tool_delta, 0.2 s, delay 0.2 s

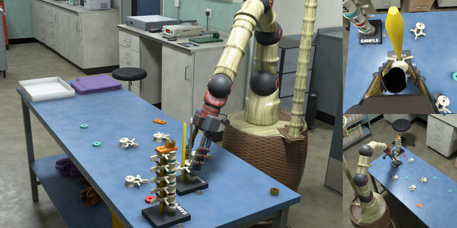R 82 654 1294, -33 93 -18, -51 -1 86, 51. Base. Camera 749, 1 35 94, 100 -2 0

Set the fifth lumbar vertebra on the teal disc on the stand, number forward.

R499500504500500500514 B500500500
